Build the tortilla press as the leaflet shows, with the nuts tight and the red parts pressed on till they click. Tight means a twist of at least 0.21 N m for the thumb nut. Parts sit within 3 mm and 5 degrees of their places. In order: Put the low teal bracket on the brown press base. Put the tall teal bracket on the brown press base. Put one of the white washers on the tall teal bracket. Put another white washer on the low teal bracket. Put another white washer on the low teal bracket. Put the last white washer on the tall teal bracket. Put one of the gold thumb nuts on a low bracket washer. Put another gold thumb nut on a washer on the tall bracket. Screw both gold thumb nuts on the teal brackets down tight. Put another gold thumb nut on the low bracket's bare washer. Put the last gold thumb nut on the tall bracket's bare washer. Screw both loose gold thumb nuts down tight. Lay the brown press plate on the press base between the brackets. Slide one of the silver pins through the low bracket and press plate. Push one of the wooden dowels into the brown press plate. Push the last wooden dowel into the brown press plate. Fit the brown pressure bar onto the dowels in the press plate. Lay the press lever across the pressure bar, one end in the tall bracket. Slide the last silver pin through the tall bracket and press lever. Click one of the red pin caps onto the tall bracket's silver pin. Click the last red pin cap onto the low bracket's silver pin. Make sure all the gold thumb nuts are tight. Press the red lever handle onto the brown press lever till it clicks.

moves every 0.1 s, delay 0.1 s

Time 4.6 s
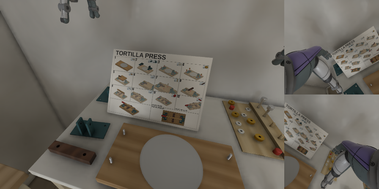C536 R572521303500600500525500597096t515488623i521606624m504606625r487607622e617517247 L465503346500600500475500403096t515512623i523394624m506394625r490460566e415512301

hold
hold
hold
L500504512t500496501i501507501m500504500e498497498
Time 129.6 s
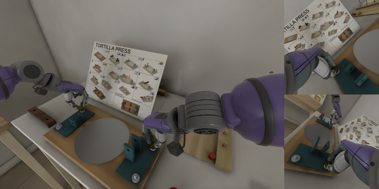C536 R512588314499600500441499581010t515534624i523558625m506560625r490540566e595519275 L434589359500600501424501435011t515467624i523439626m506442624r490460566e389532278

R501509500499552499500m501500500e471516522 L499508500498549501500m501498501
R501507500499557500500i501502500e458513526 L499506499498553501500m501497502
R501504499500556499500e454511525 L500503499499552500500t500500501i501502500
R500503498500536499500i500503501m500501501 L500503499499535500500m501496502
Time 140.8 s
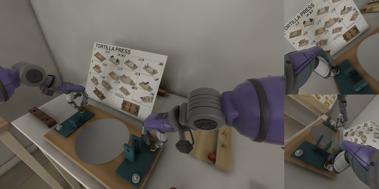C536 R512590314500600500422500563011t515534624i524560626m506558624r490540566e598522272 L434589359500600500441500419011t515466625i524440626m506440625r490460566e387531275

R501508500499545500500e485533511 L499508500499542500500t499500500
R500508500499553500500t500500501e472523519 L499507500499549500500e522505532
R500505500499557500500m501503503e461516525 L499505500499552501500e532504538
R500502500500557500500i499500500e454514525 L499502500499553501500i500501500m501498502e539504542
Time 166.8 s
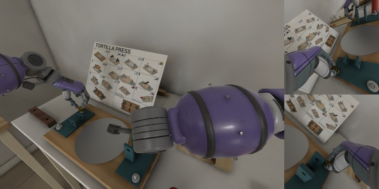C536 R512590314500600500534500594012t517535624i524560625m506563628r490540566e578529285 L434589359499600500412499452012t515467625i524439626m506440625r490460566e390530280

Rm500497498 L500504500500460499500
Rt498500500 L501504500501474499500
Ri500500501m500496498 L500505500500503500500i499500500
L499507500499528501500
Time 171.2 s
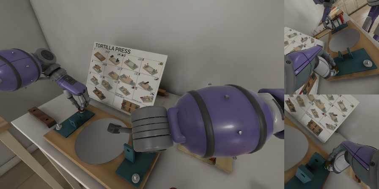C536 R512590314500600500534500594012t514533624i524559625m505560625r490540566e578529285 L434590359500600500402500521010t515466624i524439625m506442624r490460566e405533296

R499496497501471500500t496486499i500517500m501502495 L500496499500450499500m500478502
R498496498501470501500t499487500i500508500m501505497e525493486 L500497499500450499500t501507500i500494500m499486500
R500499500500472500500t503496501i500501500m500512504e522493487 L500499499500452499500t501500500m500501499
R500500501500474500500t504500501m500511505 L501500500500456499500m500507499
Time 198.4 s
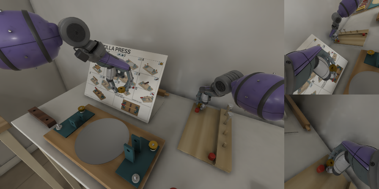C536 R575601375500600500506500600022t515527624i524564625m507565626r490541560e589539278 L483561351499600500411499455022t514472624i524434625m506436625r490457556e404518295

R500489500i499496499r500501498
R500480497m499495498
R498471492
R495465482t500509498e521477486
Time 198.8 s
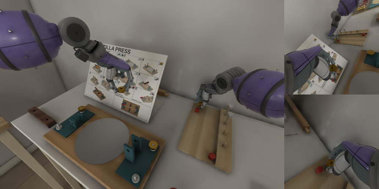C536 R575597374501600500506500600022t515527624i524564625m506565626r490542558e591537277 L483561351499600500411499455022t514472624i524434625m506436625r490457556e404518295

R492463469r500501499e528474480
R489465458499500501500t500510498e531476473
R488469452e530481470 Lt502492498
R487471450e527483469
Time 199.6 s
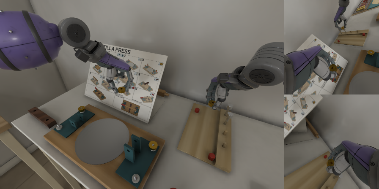C536 R566570340500600501506499600022t515527624i523564625m506565625r490543556e613520256 L483561351500600500411500455022t516472624i524434625m506436625r490457556e404518295

R491480467
R494488480
R497495492
R499499498
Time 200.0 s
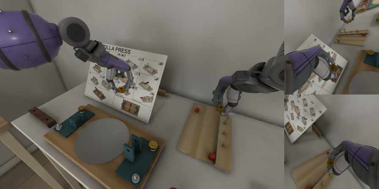C536 R563562326500600501506499600022t515527624i523564625m506565625r490543556e617517249 L483561351500600500411500455022t516472624i524434625m506436625r490457556e404518295

hold
Lt500492498i499505499
B500501500
B499504498
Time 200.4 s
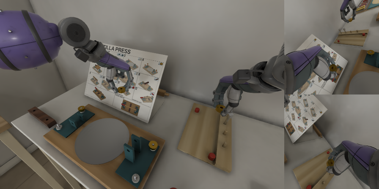C536 R562561325500600500506500600022t515527624i523564625m506565625r490543556e617517249 L483561351499600500411499455022t515472624i524434625m506436625r490457556e404518295

B498508496
B498512494
B497516492
B496519491
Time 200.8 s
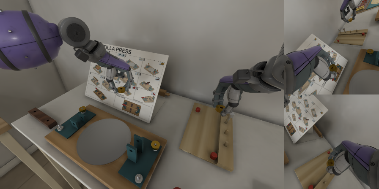C536 R562561325500600500506500600022t515527624i523564625m506565625r490543556e617517249 L483561351499600500411499455022t515472624i524434625m506436625r490457556e405518294

B496523489
B495526487
B495529486
B494532485
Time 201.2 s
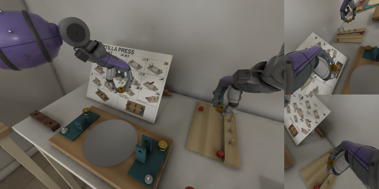C536 R562561325500600500506500600022t515527624i523564625m506565625r490543556e616517249 L483561351499600500411499455022t515472624i524434625m506436625r490457556e404518295

B494534483
B493535482
B493536482
B493538482
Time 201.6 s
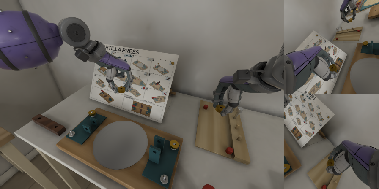C536 R562561325500600500506500600022t515527624i523564625m506565625r490543556e618517249 L483561351499600500411499455022t515472624i524434625m506436625r490457556e406518294

B493539481
Lt499492498 B493539481
B493538482
B493536482
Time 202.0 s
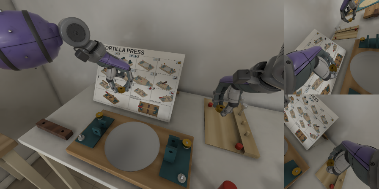C536 R563561325500600500506500600022t515527624i523564625m506565625r490543556e619517249 L483561351500600500411499455022t514472624i524434625m506436625r490457556e406518294

B494535482
B494533484
B494532485
B494530486
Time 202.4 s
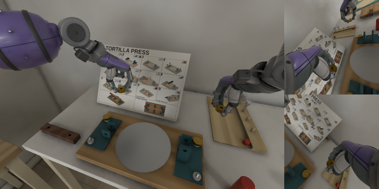C536 R562561325500600500506500600022t515528624i523564625m506565625r490543556e618517249 L483561351499600500411499455022t514472624i523434625m506436625r490457556e405518294

Rt499509498i500495498r500500499 B495526487
B496523488
B496520490
Lt502492499m501504499 B497516492
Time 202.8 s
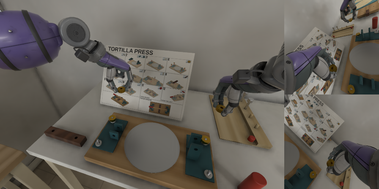C536 R563561325500600500506500600022t514527624i524563625m506565625r490543556e618517249 L483561351499600500411499455022t514472624i523434625m506436625r490457556e405518294

B498513494
B498509496
hold
Rt502509498i499497499
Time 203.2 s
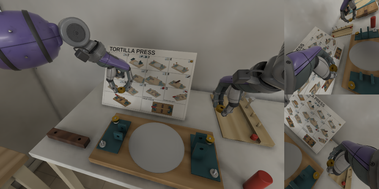C536 R563561325500600500506500600022t513527624i524563625m506565625r490543556e617517249 L483561351500600500411499455022t515472625i524435625m507436625r490457556e405518294

hold
hold
hold
hold
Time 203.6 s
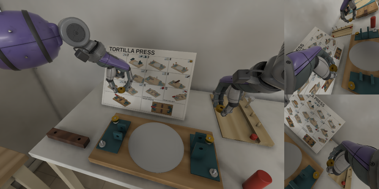C536 R562561325500600500506500600022t515527624i524563625m506565625r490543556e617517249 L483561351499600500411499455022t515472625i524435625m507436625r490457556e404518295

hold
hold
R498502493500485500500 L495503490500504500500
R497504487500471500500 L490506478500508500500
R497504485500467500500 L485509466500511500500
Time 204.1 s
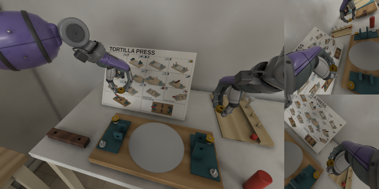C536 R562562324500600499497501600022t515527624i524563625m506565625r490543556e618517247 L482561349499600500410499457022t515472625i524435625m507436625r490457556e403518294

R496502486500469500500 L481512458500514500500
R496502487500470501500 L479519455499516500500
R497503487500470501500e504504491 L479525455499517500500
R497504486500469500500 L481531458499518500500
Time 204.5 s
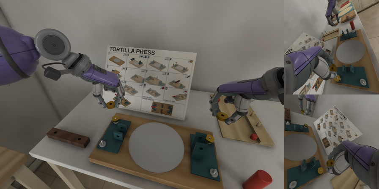C536 R561563318500600500452500588022t515527624i524563625m506565625r490543556e621521240 L475567332499600501403500475022t515472625i524435625m507436625r490457556e393523284

R497504486500468500500 L485534466499517500500
R497505486500467500500 L490533479499515500500
R497506486500466500500 L495528489500511500500
R497507485500465500500 L499516496500506500500
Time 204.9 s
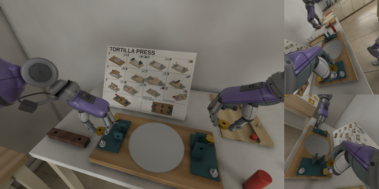C536 R559565312500600500417500555022t515527624i524563625m506565625r490543556e622524240 L468581318500600500400500500022t515472625i524435625m507436625r490457556e387528275

R496508484500463500500e495505513
R496509484500463500500e494504515
R496510485500464499500e492505518 Le501498501
R496511486500463499500e491506519
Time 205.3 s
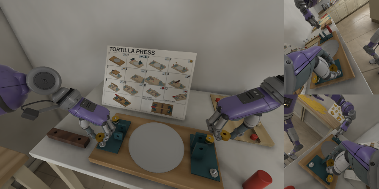C536 R558569304500600500400500499022t515527624i524563625m506565625r490543556e619527246 L468585317500600500400500505022t515472625i524435625m507436625r490457556e387529275

R496511487500463500500e489506521
R497513487499463500500e488506521
R497512488500463500500
R497513489500463500500
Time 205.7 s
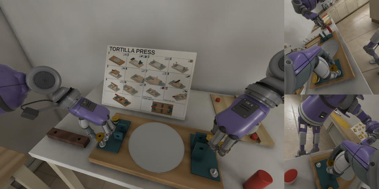C536 R556573299500600500412500452022t515527624i524563625m506565625r490543556e615529253 L468585317500600500400500505022t515472625i524435625m507436625r490457556e387529275

R498513491500465499500
R498513493500465499500e485503520
R498514494500464500500e484501520
R499515496500463500500e484494519
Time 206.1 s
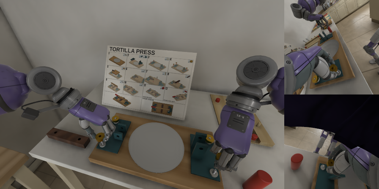C536 R555579295500600500450500413022t515527624i524563625m506565625r490543556e609532262 L468585317500600500400500505022t515472625i524435625m507436625r490457556e387529275

R499514498500467500500e484486517
R500509499500480500500e490488510
R500503500500493500500
hold
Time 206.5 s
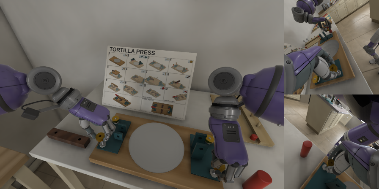C536 R555585294500600500494500400022t515527624i524563625m506565625r490543556e603529268 L468585317500600500400500505022t515472625i524435625m507436625r490457556e387529275

hold
R501503502500501499500 L498503501
R502507504 L497507502
R501508502 L499507502
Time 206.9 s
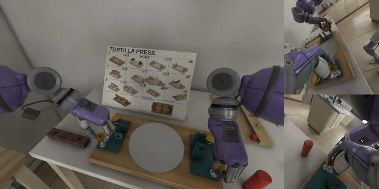C536 R555586294500600500495500400022t515527624i524563625m506565625r490543556e603529269 L468586317500600500400500505022t515472625i524435625m507436625r490457556e387529275

R499505500 L501505502
R499503499 L501503501
R499503498 L501503501
R499503498 L501503501
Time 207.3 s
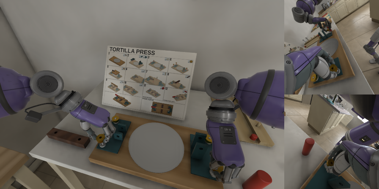C536 R555588294500600500494500400022t515527624i524563625m506565625r490543556e602530269 L468588318500600500400500505022t515472625i524435625m507436625r490457556e388529276

R499503499 L501503500
R500503500 L501503500
R500504500 L500503500
hold
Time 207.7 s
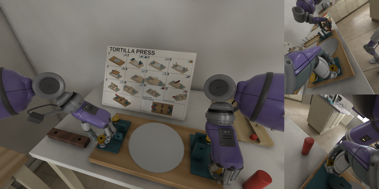C536 R555590294500600500494500400022t515527624i524563625m506565625r490543556e602531269 L468590318500600500400500505022t515472625i524435625m507436625r490457556e388530277

hold
L500500500
hold
Rt500511498i499496500m500494498 Lt501490497m499504498
R500501500t500512497i499495499 L500502500t501489496
